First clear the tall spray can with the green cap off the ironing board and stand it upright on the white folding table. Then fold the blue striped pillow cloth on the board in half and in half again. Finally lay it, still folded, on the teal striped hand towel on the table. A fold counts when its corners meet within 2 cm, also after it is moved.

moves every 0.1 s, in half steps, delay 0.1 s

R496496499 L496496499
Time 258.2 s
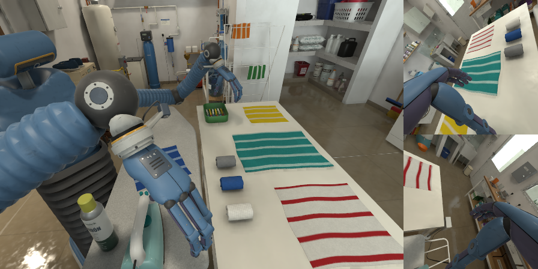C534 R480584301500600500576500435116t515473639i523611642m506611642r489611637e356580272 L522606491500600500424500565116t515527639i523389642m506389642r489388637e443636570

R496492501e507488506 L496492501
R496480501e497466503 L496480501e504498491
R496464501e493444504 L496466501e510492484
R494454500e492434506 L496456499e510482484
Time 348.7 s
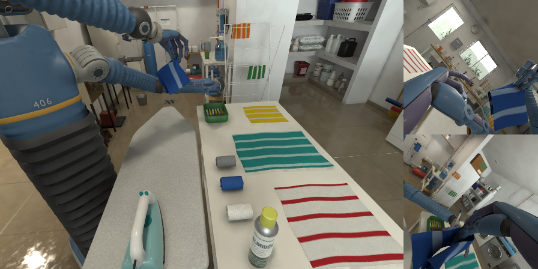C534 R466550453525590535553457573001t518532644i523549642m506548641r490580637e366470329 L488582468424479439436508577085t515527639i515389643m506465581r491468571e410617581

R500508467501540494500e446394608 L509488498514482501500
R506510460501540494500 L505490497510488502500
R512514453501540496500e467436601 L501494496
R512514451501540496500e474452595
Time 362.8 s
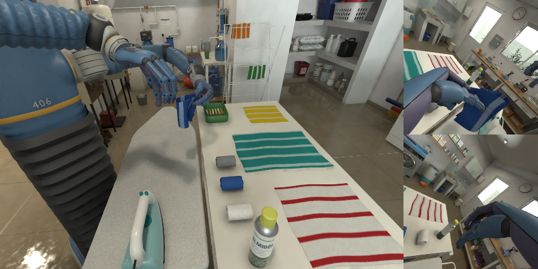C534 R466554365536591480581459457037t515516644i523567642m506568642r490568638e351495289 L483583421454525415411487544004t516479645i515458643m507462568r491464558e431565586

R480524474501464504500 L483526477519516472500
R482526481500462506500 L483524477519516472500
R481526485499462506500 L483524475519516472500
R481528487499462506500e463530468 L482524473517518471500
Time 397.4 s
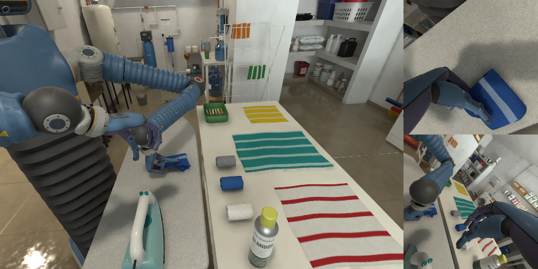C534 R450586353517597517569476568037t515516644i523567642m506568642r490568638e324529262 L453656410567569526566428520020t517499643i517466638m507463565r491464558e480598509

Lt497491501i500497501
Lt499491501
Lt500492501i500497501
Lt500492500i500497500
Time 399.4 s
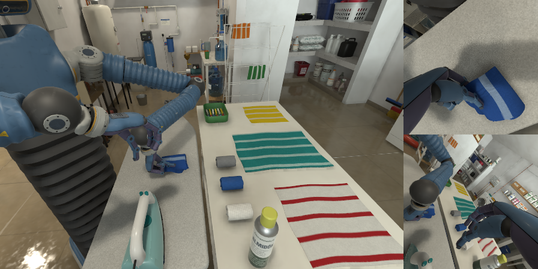C534 R450586353517597517569476568037t515516644i523567642m506568642r490568638e324529262 L453656410567569526566428520002t517473644i520451641m507462565r491464558e480598509

hold
hold
Li500506497
hold
hold
Li500506497
hold
hold
Li500506497
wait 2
L505482503496500509500i500506497
L513466505493500519500e501468535
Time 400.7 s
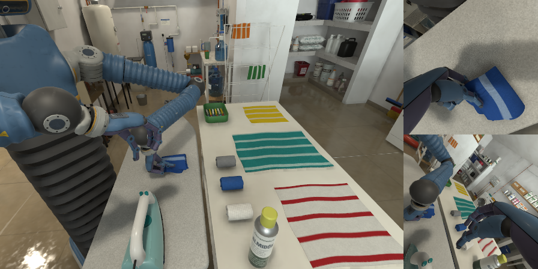C534 R450586353517597517569476568037t515516644i523567642m506568642r490568638e324529262 L453656410567570526567428520001t517471644i521449641m507462565r491464558e480598509

L523452508491500527500e501456548
L527446509490500533500
L528444511487500534500
L531446510485500533500
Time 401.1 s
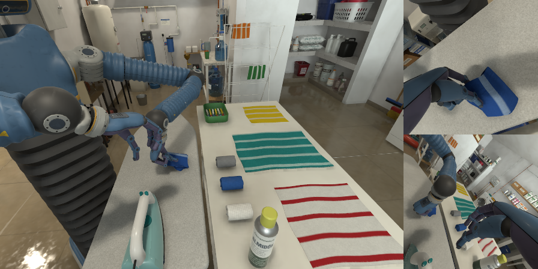C534 R450585353517597517569476568037t515516644i523567642m506568642r490568638e324529262 L458647412551584520580445524000t517471644i522449641m507462565r491464558e480590519

L533452510485498533500
L533456508487496536500
L535460509487496536500
L534462511485496533500
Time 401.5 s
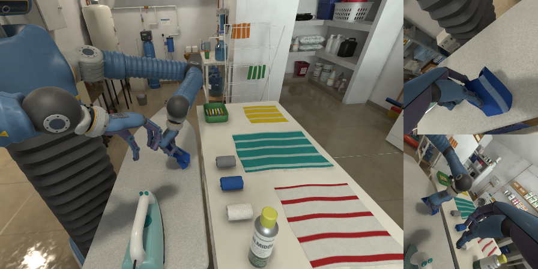C534 R450586353517597517569476568037t515516644i523567642m506568642r490568638e323529262 L465637414525596510591473531000t517470644i522449641m507462565r491464558e476581533

L536464511488496530500
L540466512491498529500
L535472509492500523500
L525480508494500517500
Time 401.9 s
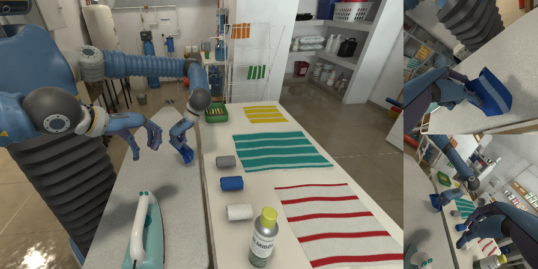C534 R450585353517597517569476568037t515516644i523567642m506568642r490568638e323529261 L471632415506600503594494534000t517470644i522449641m507462565r491464558e474579538

L511488505
hold
L498496500500500500500
hold
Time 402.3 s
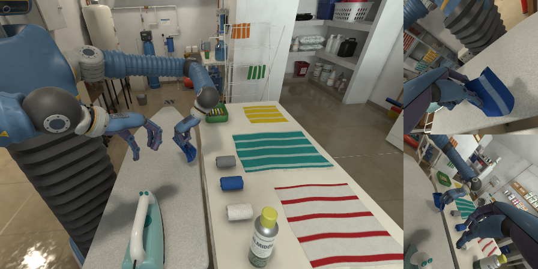C534 R450586353517597517569476568037t515516644i523567642m506568642r490568638e323529261 L473630416500600500594500534000t517470644i522449641m507462565r491464558e473579539

hold
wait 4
L496496499
hold
hold
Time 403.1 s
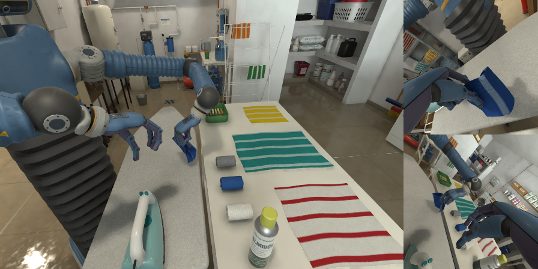C534 R450585353517597517569476568037t515516644i523567642m506568642r490568638e323529261 L473630416500600500594500534000t517470644i522449641m507462565r491464558e473579539

hold
L486508499501500494500
L474520496503500488500
L460528494507500481500
L450532494508500477500
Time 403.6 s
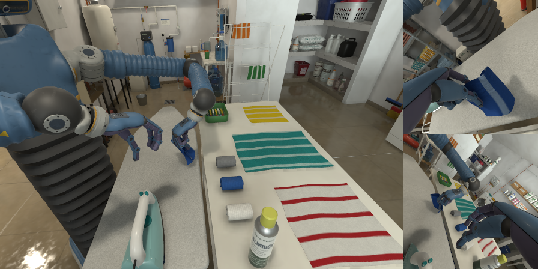C534 R450586353517597517569476568037t515516644i523567642m506568642r490568638e323529261 L471633416506600502594494534000t517470644i522449641m507462565r491464558e473579539

L442532492509500473500
L440532491509500471500e511512474
L438530491509500471500
L436528490509500471500
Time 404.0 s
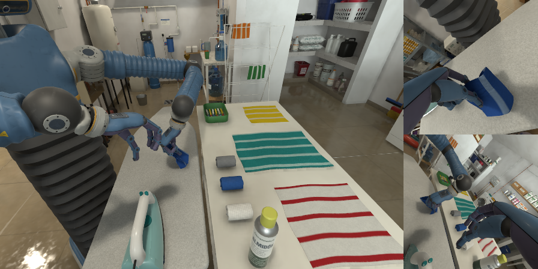C534 R450586353517597517569476568037t515516644i523567642m506568642r490568638e323529261 L459642414527596510590471533000t517470644i522449641m507462565r491464558e475582534

L436528492511500472500
L436528492512500470500
L438530491510500469500
L440532491510500469500
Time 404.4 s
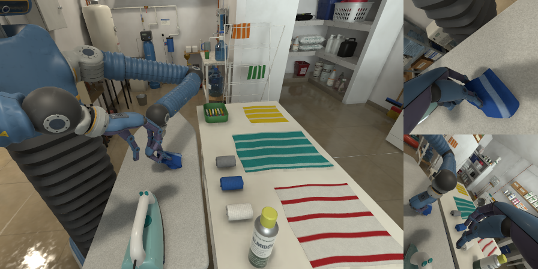C534 R450586353517597517569476568037t515516644i523567642m506568642r490568638e323529262 L447648412547586517581450530000t517470644i522449641m507462565r491464558e478590522

L448530493511500472500
L458528494511500474500
L470524495507500479500
L478518497504500484500
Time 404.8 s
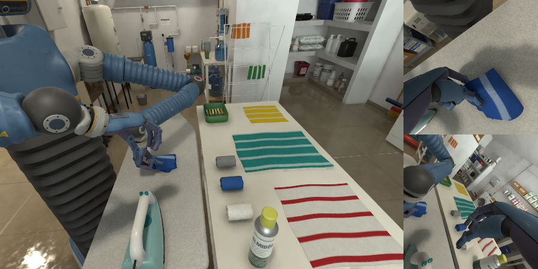C534 R450586353517597517569476568037t515516644i523567642m506568642r490568638e324529262 L440654411562575523570433526000t517470644i522449641m507462565r491464558e480599509

L487508501502500490500
hold
hold
hold
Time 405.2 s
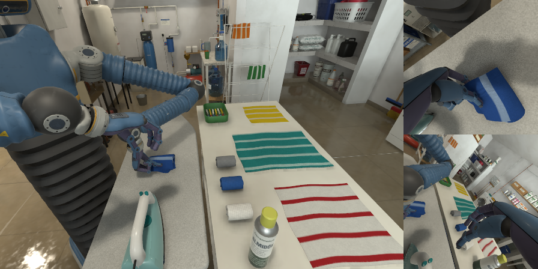C534 R450585353517597517569476568037t515516644i523567642m506568642r490568638e324529262 L439655411565572524567430525000t517470644i522449641m507462565r491464558e480601507

hold
L502480500498500510500
L510462502493498519500
L516448504489494528500
L521442505488492532500
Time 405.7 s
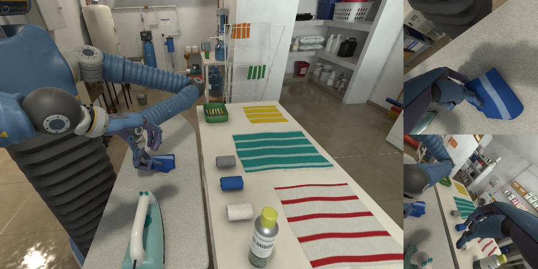C534 R450586353517597517569476568037t515516644i523567642m506568642r490568638e324529262 L439652411560576523572436527000t517470644i522449641m507462565r491464558e480598510

L523442506485490533500
L525448506486486532500
L523454506484482529500
L523458506484480529500
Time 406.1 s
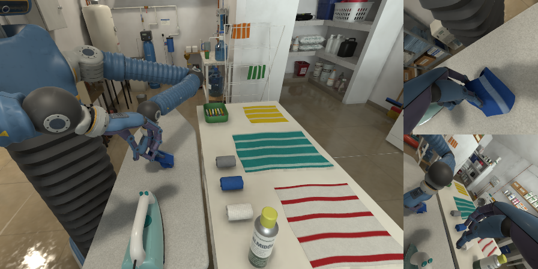C534 R450585353517597517569476568037t515516644i523567642m506568642r490568638e324529262 L444641413537592517582460540000t517470644i522449641m507462565r491464558e477587528

L525460506484480529500
L525462506483478527500
L523466508483478527500
L521466507483478527500
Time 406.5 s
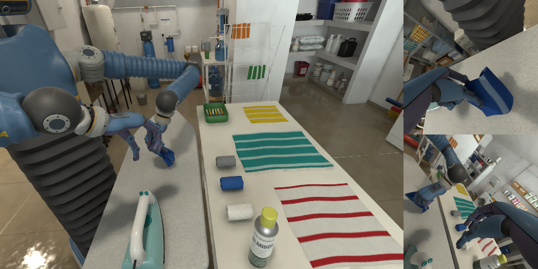C534 R450586353517597517569476568037t515516644i523567642m506568642r490568638e323529262 L448633413515598509581482557000t517470644i522449641m507462565r491464558e472580541

L519468507482478524500
L516470508480476522500
L515474508479476519500i499506497
L513476507479476519500
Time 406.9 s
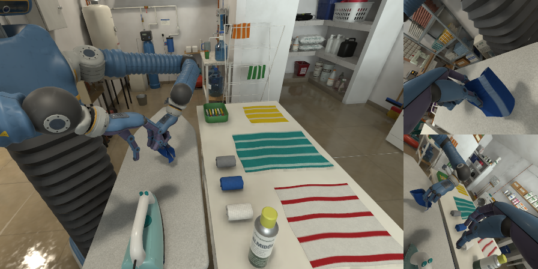C534 R450586353517597517569476568037t515516644i523567642m506568642r490568638e323529261 L452627415497600496571505570000t517470644i523449641m507462565r491464558e466573553

L511478507478476521500
L509478506481478520500
L505484503487486511500
hold
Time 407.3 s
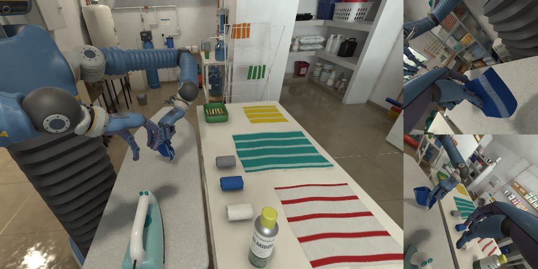C534 R450585353517597517569476568037t515516644i523567642m506568642r490568638e323529261 L454624415486597482558523578000t517470644i523449641m507462565r491464558e460567561

hold
L496498499500500500500
hold
hold
